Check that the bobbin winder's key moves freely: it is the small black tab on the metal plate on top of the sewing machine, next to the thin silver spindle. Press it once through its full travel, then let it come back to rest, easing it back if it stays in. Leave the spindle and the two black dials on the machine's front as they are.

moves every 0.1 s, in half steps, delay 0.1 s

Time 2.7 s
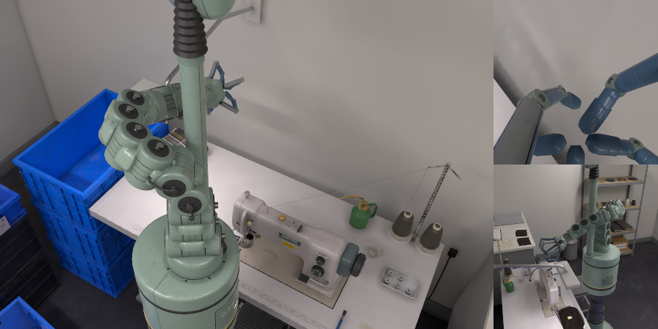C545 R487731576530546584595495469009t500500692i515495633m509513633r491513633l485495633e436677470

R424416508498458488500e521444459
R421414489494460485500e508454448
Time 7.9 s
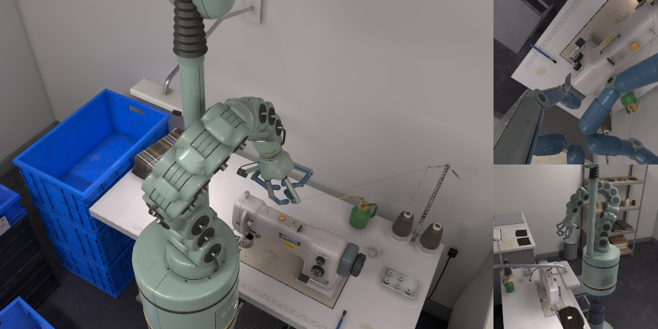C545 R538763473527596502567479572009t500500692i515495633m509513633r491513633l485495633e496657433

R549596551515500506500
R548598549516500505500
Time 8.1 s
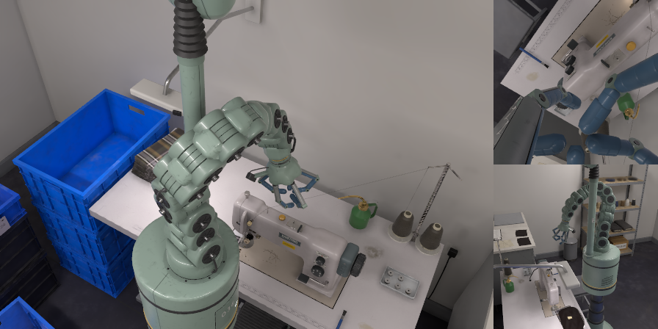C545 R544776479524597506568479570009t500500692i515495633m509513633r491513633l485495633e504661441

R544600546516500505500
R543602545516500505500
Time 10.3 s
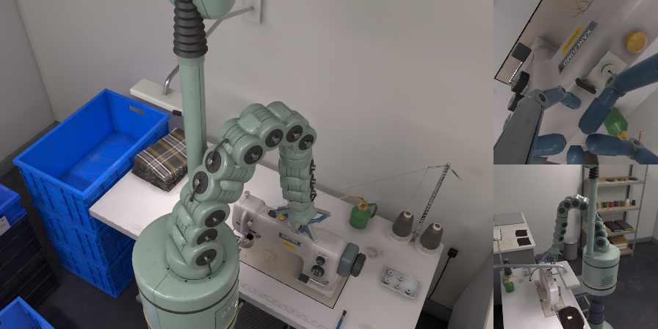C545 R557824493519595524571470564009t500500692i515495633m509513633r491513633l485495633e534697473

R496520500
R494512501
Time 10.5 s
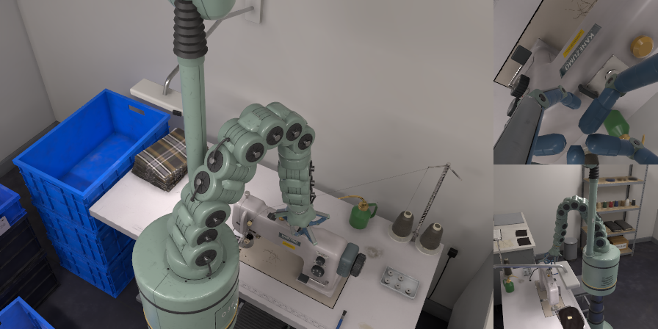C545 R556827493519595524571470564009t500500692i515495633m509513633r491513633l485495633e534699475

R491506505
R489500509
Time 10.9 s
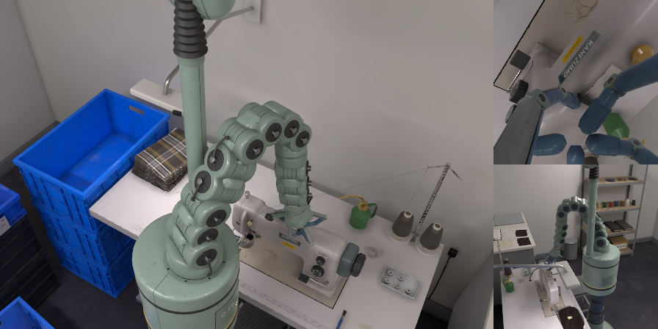C545 R554827494519595524571470564009t500500692i515495633m509513633r491513633l485495633e532700478

R489500509
R490498506
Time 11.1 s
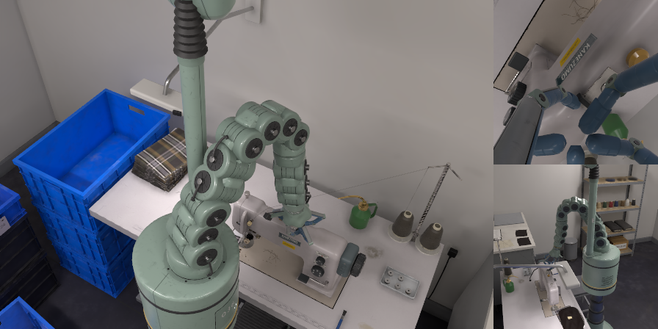C545 R553827495519595524571470564009t500500692i515495633m509513633r491513633l485495633e531700479

R491500505
R493500504
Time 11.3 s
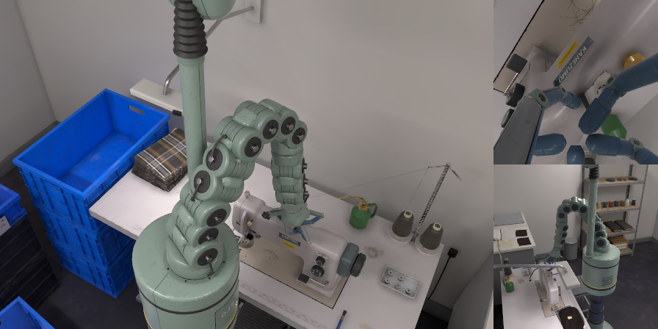C545 R552827495520595524571469564009t500500692i515495633m509513633r491513633l485495633e530700480

R495500503
R497500502
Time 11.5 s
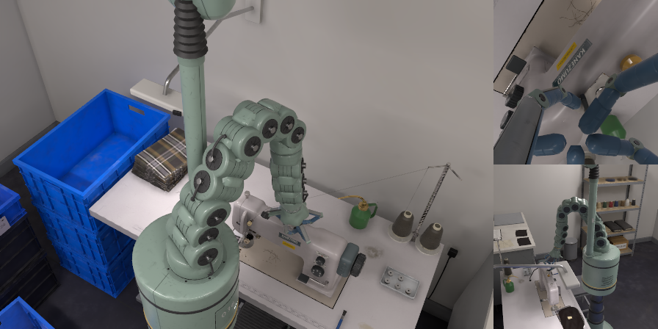C545 R551827496519595524571469564009t500500692i515495633m509513633r491513633l485495633e529700480

hold
R501498497
R502496492
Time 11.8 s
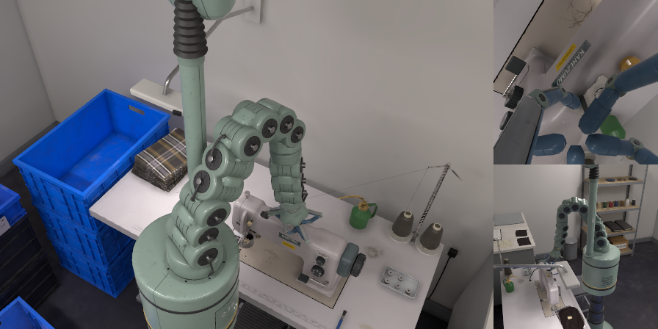C545 R551827496519595524571470564009t500500692i515495633m509513633r491513633l485495633e529700480

R500490488
R499484489
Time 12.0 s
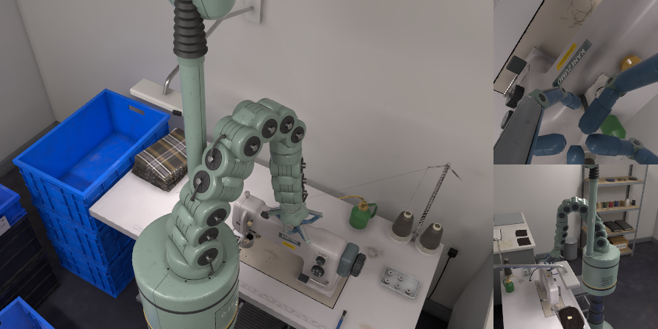C545 R552826495519595524571469564009t500500692i515495633m509513633r491513633l485495633e529699479

R493482492
R491484496
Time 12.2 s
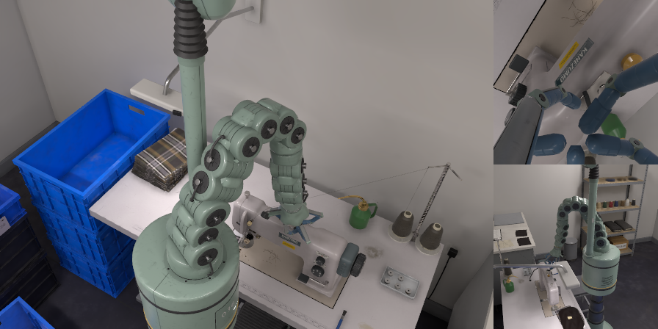C545 R551824494520595524571469564009t500500692i515495633m509513633r491513633l485495633e529697477

R494490501
hold
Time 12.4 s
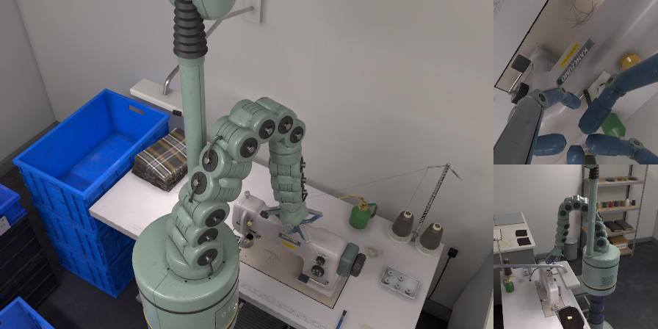C545 R550823493520595524571469564009t500500692i515495633m509513633r491513633l485495633e528696477

hold
hold
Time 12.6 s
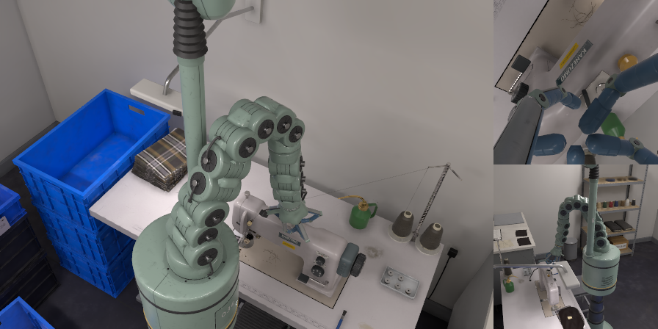C545 R550823494519595524571470564009t500500692i515495633m509513633r491513633l485495633e528696477

R491498505
R484498509
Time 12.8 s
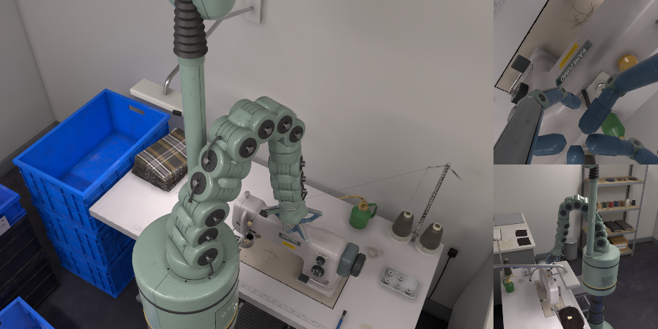C545 R550823494519595524571470564009t500500692i515495633m509513633r491513633l485495633e527696477

R482504517
R484512520
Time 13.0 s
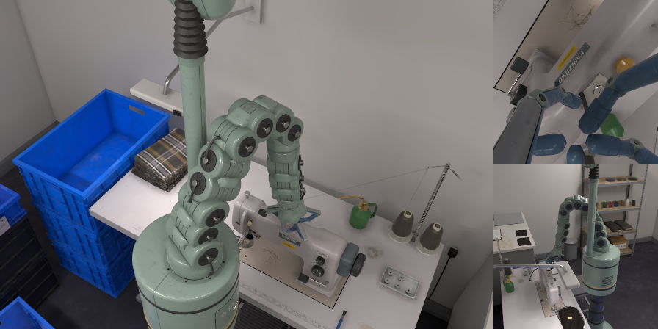C545 R548823495519595524571470564009t500500692i515495633m509513633r491513633l485495633e525696479

R491518521
R497520515
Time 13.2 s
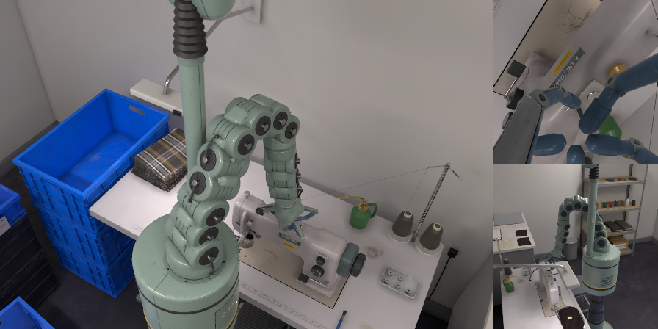C545 R547825498519595524571470564009t500500692i515495633m509513633r491513633l485495633e524698483

R502516508
R505510502
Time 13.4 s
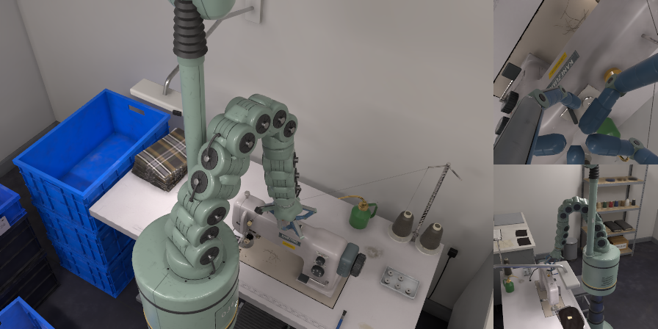C545 R547826499519595524571470564009t500500692i515495633m509513633r491513633l485495633e524700484

R510506497
R510502494
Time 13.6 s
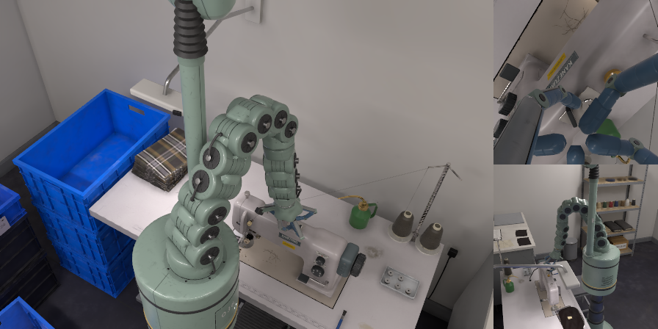C545 R547827499519595524571470564009t500500692i515495633m509513633r491513633l485495633e525700484

R510500494
R510500494
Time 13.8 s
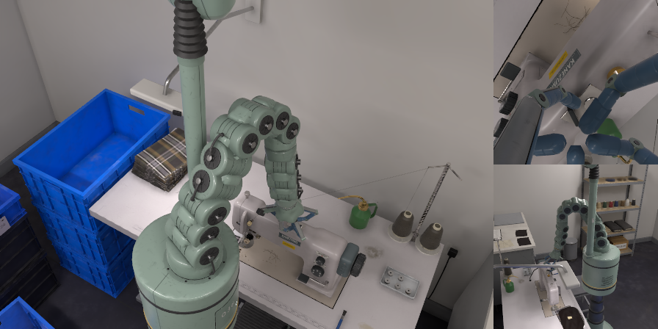C545 R548827498519595524571470564009t500500692i515495633m509513633r491513633l485495633e527700483

R510500492
R510500492
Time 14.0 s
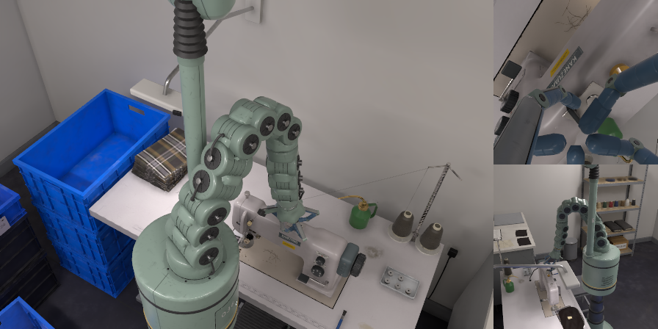C545 R549827497519595524571470564009t500500692i515495633m509513633r491513633l485495633e528700482

R508500493
R507500496
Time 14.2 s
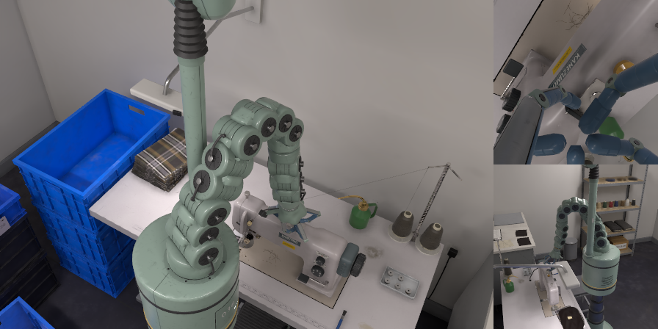C545 R550827497519595524571470564009t500500692i515495633m509513633r491513633l485495633e529700481

hold
hold
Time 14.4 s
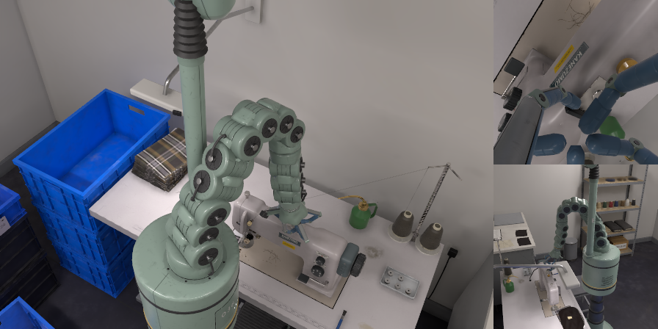C545 R551827496519595524571470564009t500500692i515495633m509513633r491513633l485495633e529700481

hold
R494478497
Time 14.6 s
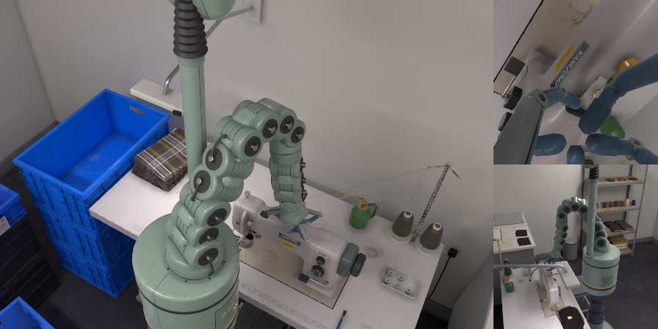C545 R551827496519595524571470564009t500500692i515495633m509513633r491513633l485495633e529700481

R487452493
R484426493
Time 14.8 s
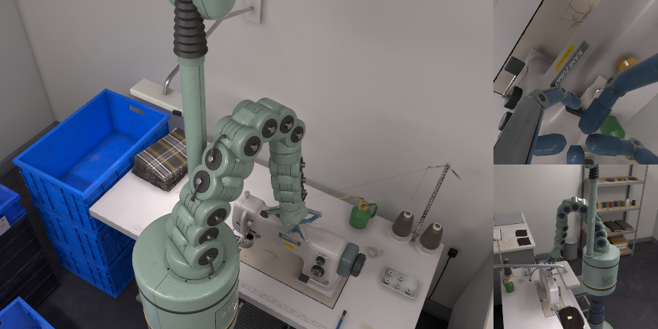C545 R550824496520595524571469564009t500500692i515495633m509513633r491513633l485495633e527696478

R487412493
R489408492
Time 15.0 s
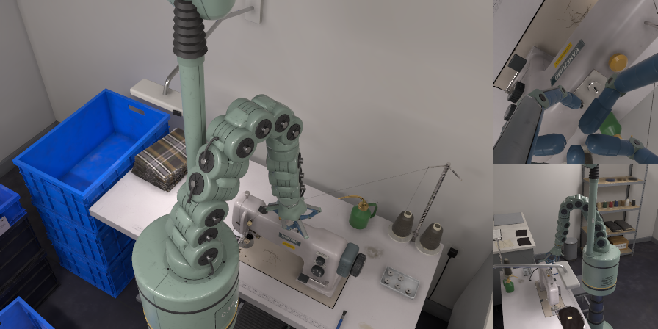C545 R549813495520595525571469563009t500500692i515495633m509513633r491513633l485495633e524687471

R492414493
R494430497
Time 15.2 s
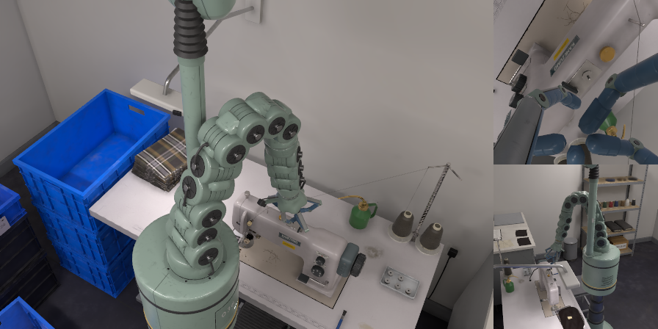C545 R548804494520595525570468563009t500500692i515495633m509513633r491513633l485495633e521679462

R496452497
R497474499
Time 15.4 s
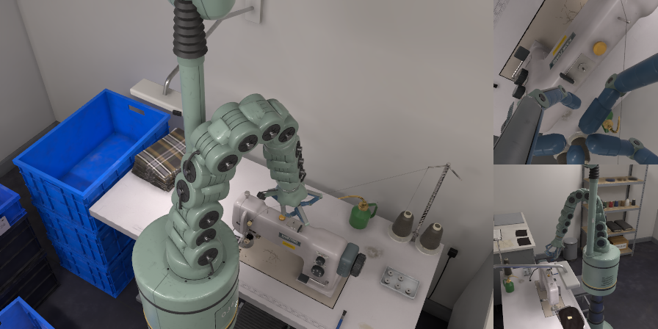C545 R547799494520595525571468563009t500500692i515495633m509513633r491513633l485495633e520675457

R500492500
hold
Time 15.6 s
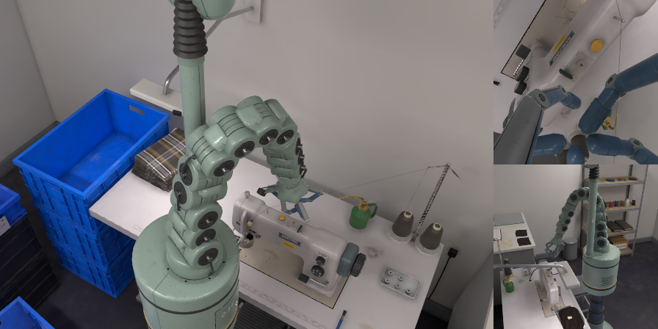C545 R547797494520595524571469564009t500500692i515495633m509513633r491513633l485495633e520675456

hold
hold
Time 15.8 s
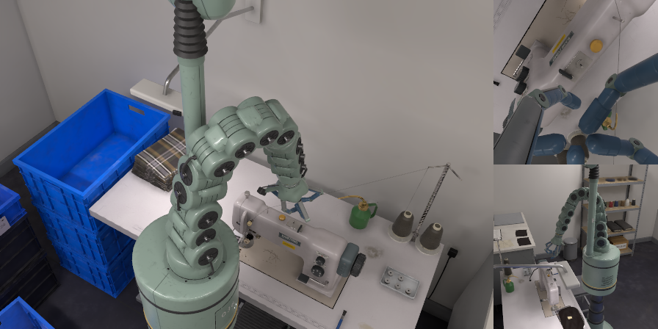C545 R547797494519595524571470564009t500500692i515495633m509513633r491513633l485495633e520675456

Rt500495502i501500506m501501506r499501506l499500506
Rt500471507i513496530m508510530r492510530l487496530
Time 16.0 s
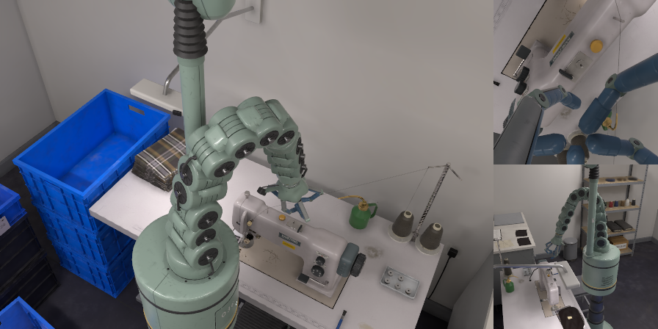C545 R547797494519595524571470564010t500499692i515495634m509513634r491513634l485495634e520675456

Rt500441508i543486553m526536553r474536553l457486553
Rt500424502i563480549m538553549r462553549l438480549
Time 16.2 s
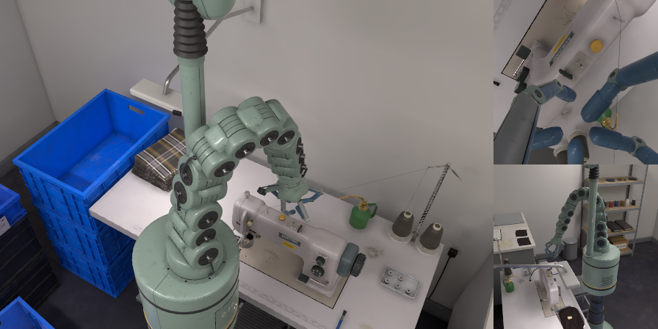C545 R547797494519595524571470564078t500455700i543486678m526536679r474536679l457486678e520675456

Rt500434493i558481526m536550526r464550526l442481526
Rt500459491
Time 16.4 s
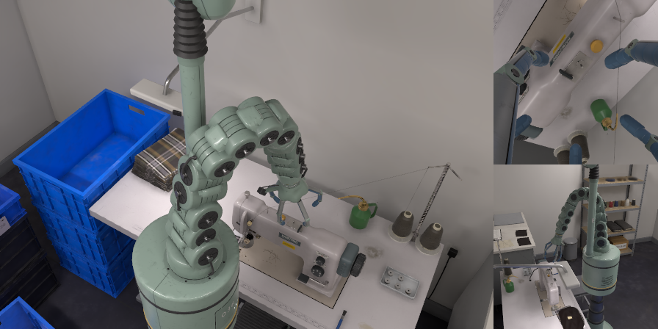C545 R547797494519595524571470564151t500418698i578475692m548566692r452566692l423475692e520675456

Ri518494499m511515499r489515499l482494499
Rt500493498
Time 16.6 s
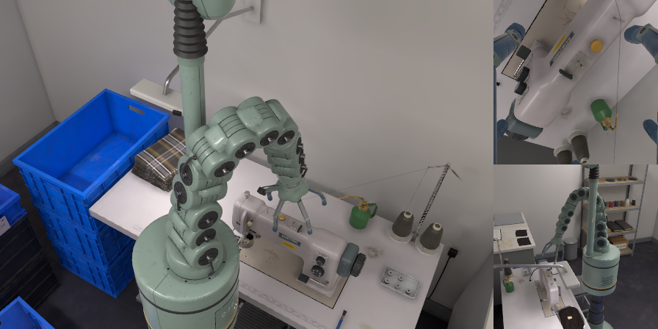C545 R547797494519595524571470564180t500401692i590471692m556577692r444577692l410471692e520675456

hold
hold
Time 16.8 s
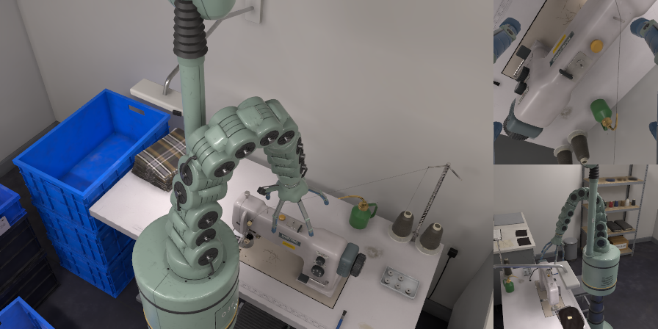C545 R547797494519595524571470564182t500398692i596469691m559581691r441581691l405469691e520675456

Rt500501500
hold
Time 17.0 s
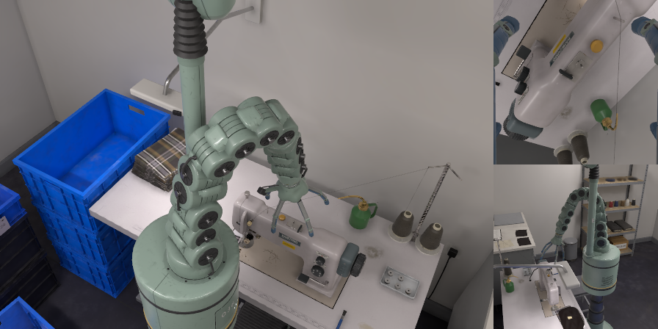C545 R547797494519595524571470564182t500398692i596469691m559581691r441581691l405469691e520675456

hold
hold
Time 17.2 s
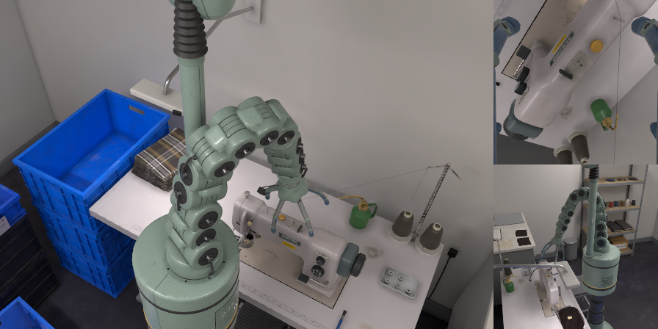C545 R547797494519595524571470564182t500399692i596469691m559581691r441581691l405469691e520675456

hold
hold
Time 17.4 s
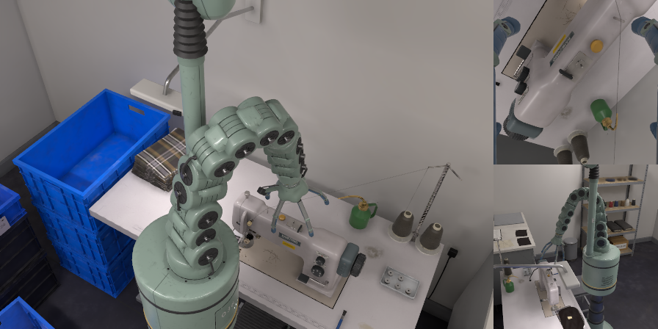C545 R547797494519595524571470564182t500399692i596469691m559581691r441581691l405469691e520675456

hold
hold
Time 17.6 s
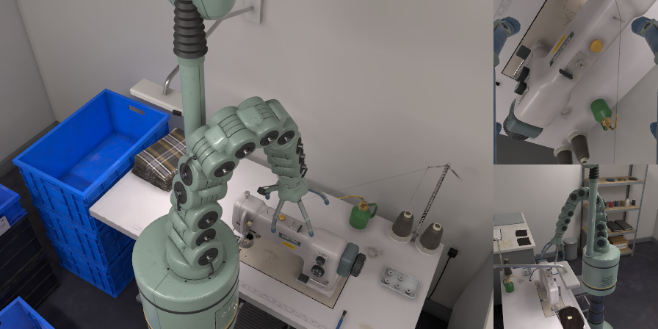C545 R547797494519595524571470564182t500399692i596469691m559581691r441581691l405469691e520675456

hold
hold
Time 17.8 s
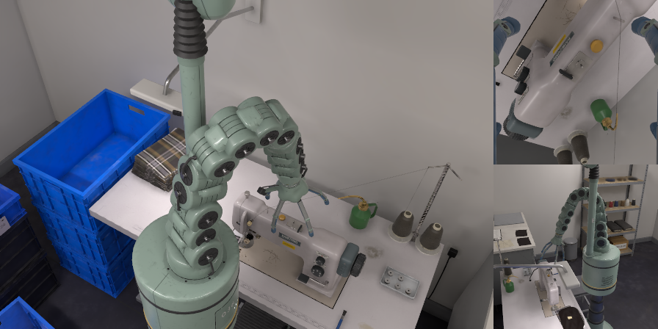C545 R547797494519595524571470564182t500399692i596469691m559581691r441581691l405469691e520675456

done
